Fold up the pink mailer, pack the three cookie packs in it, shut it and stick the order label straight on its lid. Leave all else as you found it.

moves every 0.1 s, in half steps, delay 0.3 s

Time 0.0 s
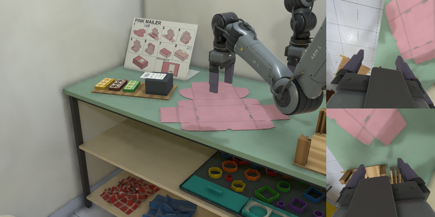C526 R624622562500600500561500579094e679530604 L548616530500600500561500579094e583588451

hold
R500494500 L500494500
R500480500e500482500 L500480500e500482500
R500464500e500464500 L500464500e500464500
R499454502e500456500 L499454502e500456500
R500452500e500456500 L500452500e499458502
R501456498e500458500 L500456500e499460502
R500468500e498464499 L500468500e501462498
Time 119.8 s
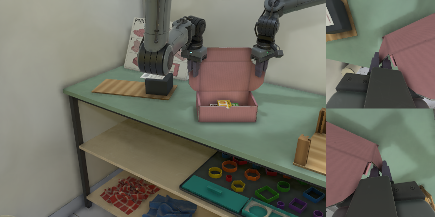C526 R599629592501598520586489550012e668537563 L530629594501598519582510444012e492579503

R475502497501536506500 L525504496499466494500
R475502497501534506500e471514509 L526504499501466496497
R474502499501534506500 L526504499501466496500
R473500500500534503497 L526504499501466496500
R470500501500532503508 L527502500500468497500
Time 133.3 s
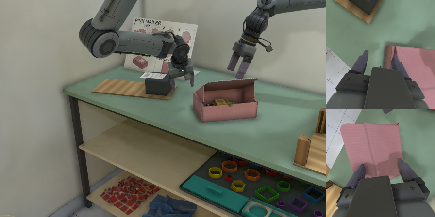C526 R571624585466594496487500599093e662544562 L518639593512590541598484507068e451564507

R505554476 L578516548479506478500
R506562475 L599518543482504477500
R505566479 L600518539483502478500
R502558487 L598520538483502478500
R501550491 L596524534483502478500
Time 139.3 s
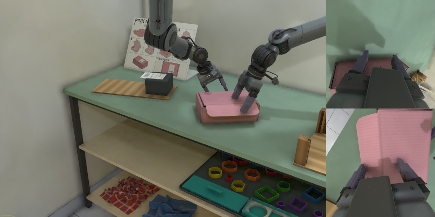C526 R574650565464593506485488598094e667556545 L561659613546588506588453511068e497572545

R488474506478520497500 L506500487500506500500
R490466507472514498500 L506500487500508500500
R496464509472506498500 L506500487500506500500
R500466507475502497500e479484537 L510500485500506500500
R499470502480500498500 L509500484500506500500
R503480482493498500500
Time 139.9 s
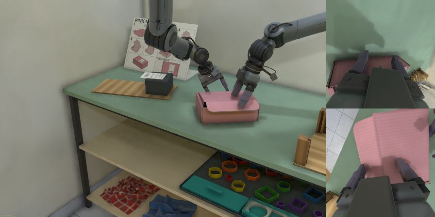C526 R572645566465594496494502600094e664556548 L562659611546589504588453508068e497572545

R503488465507500500500
R502496470510500500500
R500498490
L500500503
hold
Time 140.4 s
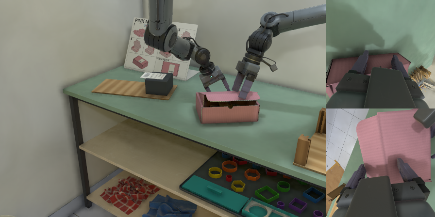C526 R572638563466593486495513599094e664553551 L564659609546589503588453505068e497572544

hold
hold
R501520496515500503500 L501500498
R503540490530502502500 L502500497500502500500
R503546485536502501500
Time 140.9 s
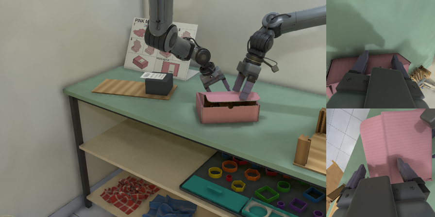C526 R572638562466593488495510599094e665553550 L564659609546588503588453505068e497572544

R501542491538502502500 L502500497
R501538496535500503500 L501498498
R502534497533500502500 L502500497
R502530501533502502500
R502524501530502502500
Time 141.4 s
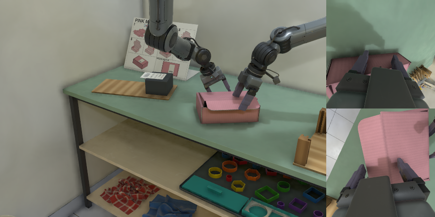C526 R572646561465593512496485599094e670557540 L564659608547588502588453504068e497572544

R503514502519500501500
L500500500
hold
hold
R500500507
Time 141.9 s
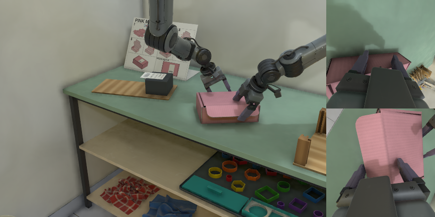C526 R572653561464586536496460592094e670560534 L565659607546589502588453504068e497572543

R500500517
R499496526503500500500e497496515
R497494525507500500500
R495492521516502502500
R496492519525502503500
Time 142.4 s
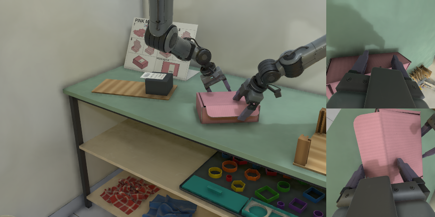C526 R573653562464586536496460591094e670559535 L565659607546589502588453504068e497572543

R498488520525502503500
R498484523520502502500 L503500492498500499500
R499488519513502502500
R499494512
hold
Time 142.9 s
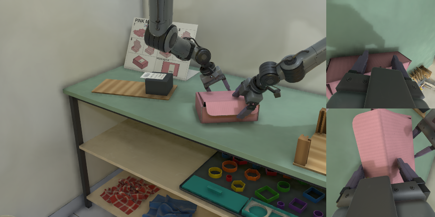C526 R572651566463580548496447585094e668560535 L564659608546589503588454504069e497572543

hold
R497484518500500500500
R496472529496500499500
R495470541488502499500
R497474542483502500500
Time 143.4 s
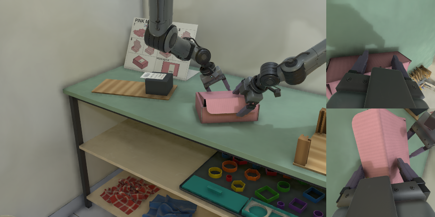C526 R572650567463577552496443582094e668561535 L564659608547588503588453504069e497572543

R498484545484502501500
R499498543487500501500
R498506540488500499500e489494526
R499508536491502499500
R499504529496502499500
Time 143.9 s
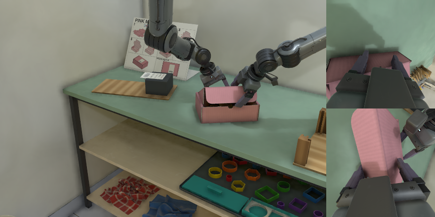C526 R572644575464583542496453588094e671556539 L564659608547588503588453504068e497573543

hold
hold
hold
L502502494
hold
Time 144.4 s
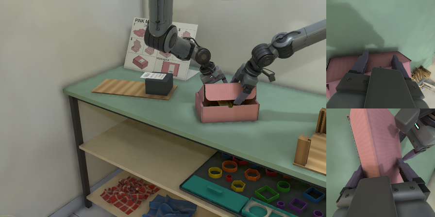C526 R572645581464587535496461592094e669555543 L564659609547588503588453505068e497573543

R500502500496500499500
R499502494486498500500
R500502493481498499500
R500504490478496499500
R500510486477496498500
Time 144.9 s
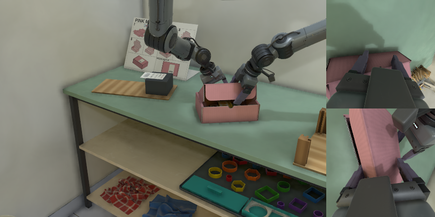C526 R572646582464587534496462592094e669555544 L564659608547588503588453505068e497573543

R501516481475498497500
R501522478472498498500
R500526476467498498500
R499524480471500499500
hold
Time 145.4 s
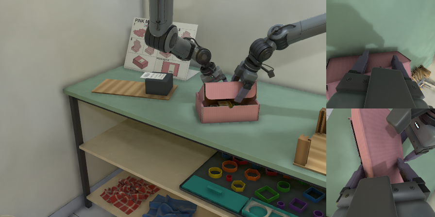C526 R572644581465591521494475597094e667555546 L565659608547588502588453504068e497573543

hold
R501504496493498500500
R499510494484498498500
R499514494475500497500 L497494500500500500476
R499512494472500498500 L478466514500498500500
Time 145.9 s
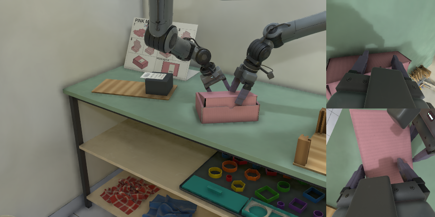C526 R572647578465593507494490599093e663556549 L564659608547588502588453504068e497573543

R500512497475498497500 L458436524
R500510497481498499500 L447432519507502505500
R499510494488500499500 L447446499514508508500
L447466485519514511500
L446478483524520515500
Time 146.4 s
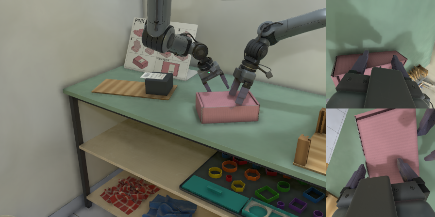C526 R572649578466594490493509599093e657556554 L560652611547588503588453505068e494573543

R500512493 L447482485527520517500
L447482482528520515500
L448482480527520514500
L448482483526520516500
L449484486526520516500
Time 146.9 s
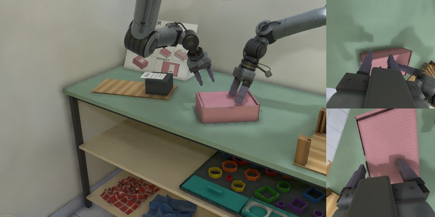C526 R572649578466593487494511599093e656556555 L546642609538591515592465484044e479574533

L448484490528520515500
L446484493528520515500
L446486496527520514500
L446488501527520514500
L444488502528520515500
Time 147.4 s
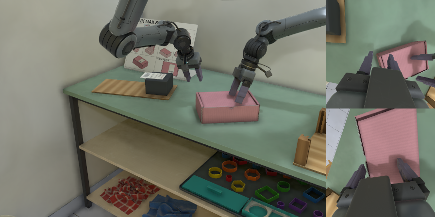C526 R572649578466593487494511599093e656556555 L532637605529590533590485460044e461569523

L444488507528520515500
L444488509527518517500
L443488511527518517500
L444490509527520514500
L444488509527520514500
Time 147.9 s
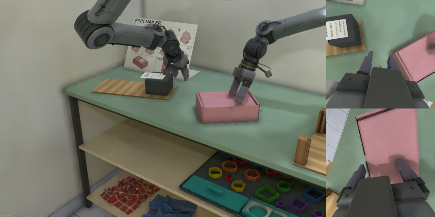C526 R572649578466593487494511599093e656556555 L517633606525583550581510442044e445559516

L444488509528520515500
L444488509528520515500
L444488509528520515500
L444488509527518517500e478468497
L445488508527518517500
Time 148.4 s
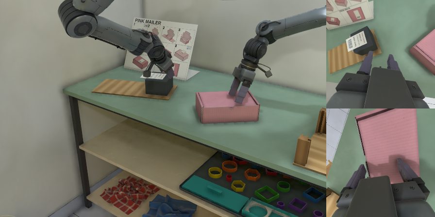C526 R572649578466593487494511599093e656556555 L502630609525571566566537435044e435549512

L446488511528520515500
L445488508527520514500
L445488508527520514500
L448488507528520515500
L448488507527520517500
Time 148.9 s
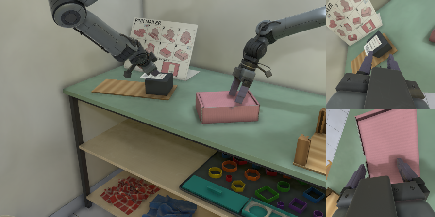C526 R572649578466593487494511599093e656555555 L487627612529556578546563438044e429541510

L447488506526518516500
L447486506527518514500
L447488506528520515500
L447488506528520515500
L447488506527520514500
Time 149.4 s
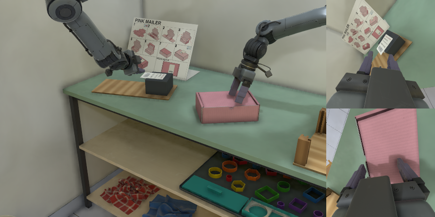C526 R572649578467593487494511599093e656555555 L472623615538539584524583450044e427538510

L449488506526520516500
L449488506527520517500
L448488505528520515500
L450488504525518513500
L470494501516510509500
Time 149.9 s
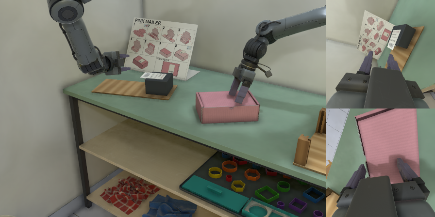C526 R572649578466593487494511599093e656555555 L458620616550524583504596471044e428539512

L490498500
hold
hold
R500486493
R505462496496500499460
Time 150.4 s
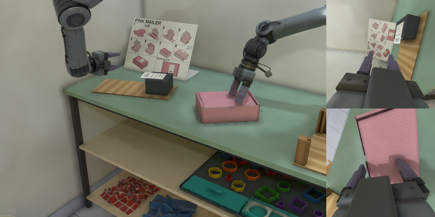C526 R572649578466593487494511599093e656556555 L448617617558514580492599489044e431544516

R528450512509502494460
R555452527525506489460
R568452531532508486500
R568452531532508486460e564464486
R567452533532508486460
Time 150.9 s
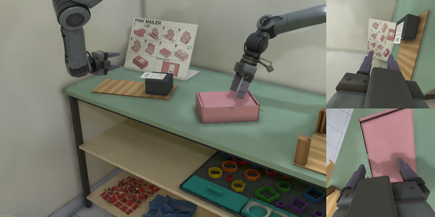C526 R574642579468594490495509599093e660553555 L448617617558514580492599489044e431544516

R567452533532508486460
R567452533532508486460
R567452533533508484460
R568450531535508485460
R568450531534508487472
